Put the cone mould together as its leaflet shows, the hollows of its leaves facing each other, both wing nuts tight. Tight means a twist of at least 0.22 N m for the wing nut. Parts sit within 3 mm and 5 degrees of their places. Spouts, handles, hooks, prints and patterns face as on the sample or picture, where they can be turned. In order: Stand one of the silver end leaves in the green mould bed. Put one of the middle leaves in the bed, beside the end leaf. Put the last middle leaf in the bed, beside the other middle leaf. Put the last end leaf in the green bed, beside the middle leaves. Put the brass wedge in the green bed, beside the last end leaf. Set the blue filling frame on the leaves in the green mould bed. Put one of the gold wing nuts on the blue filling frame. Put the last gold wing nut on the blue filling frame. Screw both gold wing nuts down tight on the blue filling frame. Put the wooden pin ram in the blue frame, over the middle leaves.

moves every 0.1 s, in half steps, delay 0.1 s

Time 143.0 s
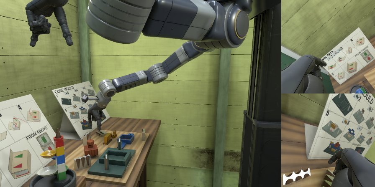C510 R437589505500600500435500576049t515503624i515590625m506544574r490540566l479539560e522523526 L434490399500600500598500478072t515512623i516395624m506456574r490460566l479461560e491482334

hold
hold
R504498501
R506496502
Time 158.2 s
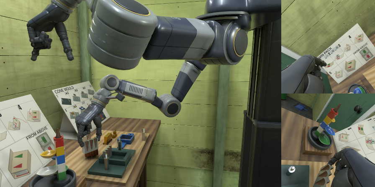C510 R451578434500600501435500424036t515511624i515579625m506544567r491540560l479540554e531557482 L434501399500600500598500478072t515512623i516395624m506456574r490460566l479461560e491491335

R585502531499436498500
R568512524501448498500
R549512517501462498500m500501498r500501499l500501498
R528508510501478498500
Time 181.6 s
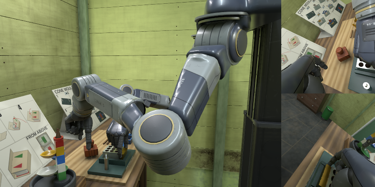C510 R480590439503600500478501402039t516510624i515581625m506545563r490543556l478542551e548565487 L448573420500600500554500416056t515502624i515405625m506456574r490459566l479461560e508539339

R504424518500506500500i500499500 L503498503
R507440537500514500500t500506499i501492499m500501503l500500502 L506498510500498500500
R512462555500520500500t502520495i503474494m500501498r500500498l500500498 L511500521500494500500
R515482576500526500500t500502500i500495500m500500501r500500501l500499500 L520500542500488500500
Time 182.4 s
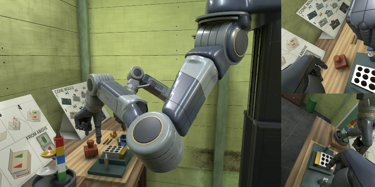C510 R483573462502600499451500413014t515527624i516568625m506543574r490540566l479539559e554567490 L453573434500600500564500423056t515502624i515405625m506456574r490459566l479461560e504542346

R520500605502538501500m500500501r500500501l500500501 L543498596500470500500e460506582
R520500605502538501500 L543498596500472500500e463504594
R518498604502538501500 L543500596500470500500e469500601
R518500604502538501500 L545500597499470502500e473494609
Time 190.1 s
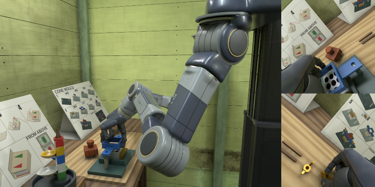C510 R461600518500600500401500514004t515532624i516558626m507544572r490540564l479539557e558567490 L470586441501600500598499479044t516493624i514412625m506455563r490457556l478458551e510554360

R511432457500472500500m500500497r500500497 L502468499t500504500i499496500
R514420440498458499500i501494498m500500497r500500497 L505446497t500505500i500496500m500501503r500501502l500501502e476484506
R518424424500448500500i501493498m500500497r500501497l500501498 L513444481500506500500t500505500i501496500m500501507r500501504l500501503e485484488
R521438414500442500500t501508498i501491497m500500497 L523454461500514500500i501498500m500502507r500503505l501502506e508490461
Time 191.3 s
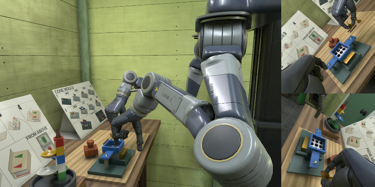C510 R472579468500600500448500415006t515531624i516559625m507545563r490542556l478542551e549565492 L486573411499600500585501447053t515500624i515407625m506457574r490459565l478460558e533539325

R512510454500466500500m500499502r500500501 L502500501l501501501
R510512472498480499500
R506508487498490499500
R505502497t501506499 L502498501
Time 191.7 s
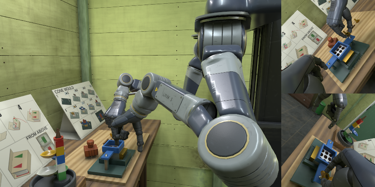C510 R474582458500600500469500405005t515531624i516559625m507544564r490542557l478542552e546564491 L486573411500600500584500446053t515500624i515407625m506457574r490460566l479461560e534537324

hold
Rl501499501
hold
hold
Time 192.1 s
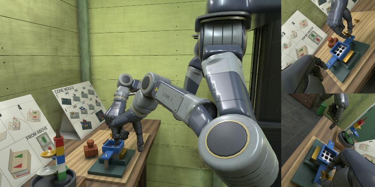C510 R474582458500600500469500405005t516531624i516559625m507544564r490542558l478541553e546564491 L486573411500600500584500446053t515500624i515407625m506457574r490460566l479461560e534537324

R501500502
L503500503
hold
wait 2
R506498502501502504500
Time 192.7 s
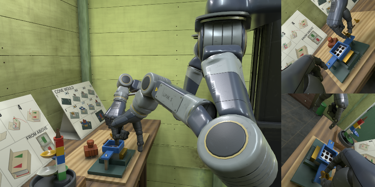C510 R474582459500600500469500405005t516531624i516559625m507544564r490542558l479541553e546564491 L486573411500600500584500446053t515500624i515407625m506457574r490460566l479461560e534538324

R508498500500504506500
R506500500
R504502501
R502506501
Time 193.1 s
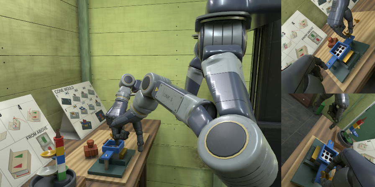C510 R475582459498600500468499405005t516531624i516559625m507544564r490542558l479541553e548565491 L487573411500600500584500446053t515500624i515407625m506457574r490460566l479461560e534538324

R502506501
R502506501
R502506501
R504506501
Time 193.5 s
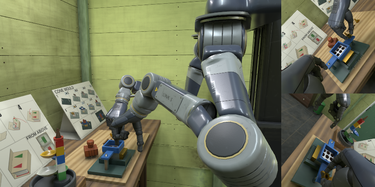C510 R474583459498600500468500405005t516531624i516559625m507544564r490542558l479541553e549565491 L486573411500600500584500446053t515500624i515407625m506457574r490460566l479461560e534538324

R502504501
hold
Rt500507498
Rt500509498i501493498l500500499
Rt500510497i501491497m500501499r500501499l500501499
Rt500508498i501493498
R502500501t500503499i500498499m500500499r500500499l500500501
R502498501t500499500i500501500m500499501r500499501
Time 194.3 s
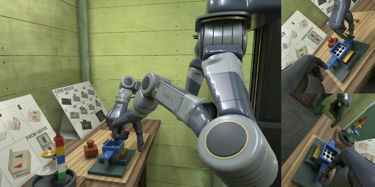C510 R475584459498600500468500405005t516531624i516559625m507545564r490543557l478542552e549565491 L486573411500600500584500446053t515500624i515407625m506457574r490460566l479461560e534538324

R502496501t500497500i500502500
R502494501t500496500i500503500
R502486501t500496500i500504500
R502476501i500505500m500500502r500500502l501499502
R501470502t500496500i500507500m500498504r500498503l501498503
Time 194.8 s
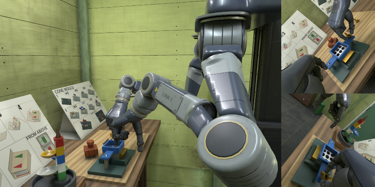C510 R475583458498600500468500405011t516527624i516562625m507544565r490542558l478541553e549565491 L486573411500600500584500446053t515500624i515407625m506457574r490460566l479461560e534538324

R501468504i499506500m499499507r500497504l500499502
R498476514499504498500m499500506r500498503l500500502
R494486530498510493500m499501505r500500502l500500502
R485494556495520488500m500500502r500500502
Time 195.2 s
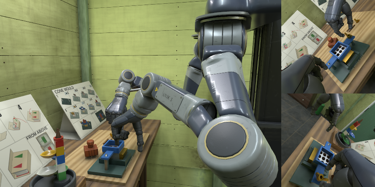C510 R474577460498600500466499406017t516524624i515569625m506543571r490539562l478540556e546564491 L486573411500600500584500446053t515500624i515407625m506457574r490460566l479461560e534538324

R478500577492528483500m500500502r500500502l501500502
R474506590489532480500r500500502
R473514594487534480500m500501501l500500502
R473532594487534480500r500501501l500500501
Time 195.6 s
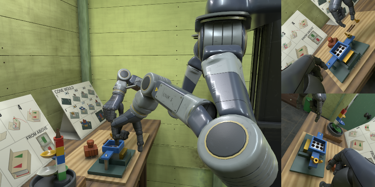C510 R470577475510599493449499414018t515524624i515570625m506543573r490539564l479540558e542562495 L486573411500600500584500446053t515500624i515407625m506457574r490460566l479461560e534538324

R475550595486534482500r500501501
R475558593488534484500
R477556585487532486500
R484546562490522491500
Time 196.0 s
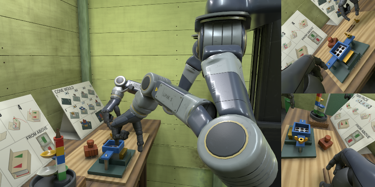C510 R464586495521595478428500431018t515523624i515570625m506544574r490540566l478540559e538559500 L486573412500600500584500446053t515500624i515407625m506457574r490460566l479461560e534538324

R492534539495514495500
R497516518499508498500
R501504504
hold
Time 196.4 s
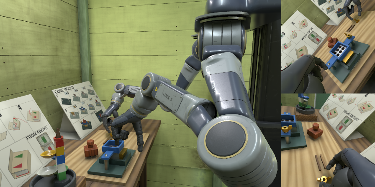C510 R461594505523592470420500440018t515523624i515570625m506544574r490540566l478540559e536557504 L486573412500600500584500446053t515500624i515407625m506457574r490460566l479461560e534537324

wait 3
R502498499
R503498497
hold
hold
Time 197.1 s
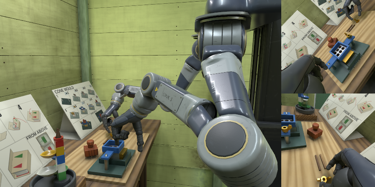C510 R461594505523593470420500440018t515523624i515570625m506544574r490540566l478540559e536557504 L486573412500600500584500446053t515500624i515407625m506457574r490460566l479461560e534537324

hold
R499508502
R499518502t499504500i500496500
R499522502
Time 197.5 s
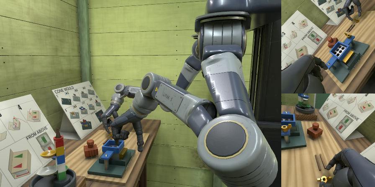C510 R461596505523593470420500440018t515524624i515570625m506544574r490540566l478540559e536557504 L486573412500600500584500446053t515500624i515407625m506457574r490460566l479461560e534537324

R502522501t500504500i500495500
R502520501t500504500i500495500
R502516499t500504500i500495500
R502510499t500504500i500495500
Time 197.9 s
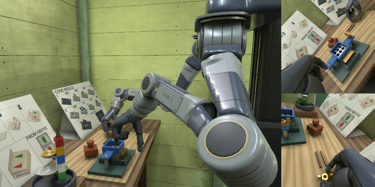C510 R461600505523593470420500440010t515529624i515564625m506544574r490540566l478540559e536557504 L486573412500600500584500446053t515500624i515407625m506457574r490460566l479461560e534537324

R502506501t500504500i501495500
R502502501t500498500i501495500
Rt500501500i500499500
Rt500506498i500494498m500500499r500500499
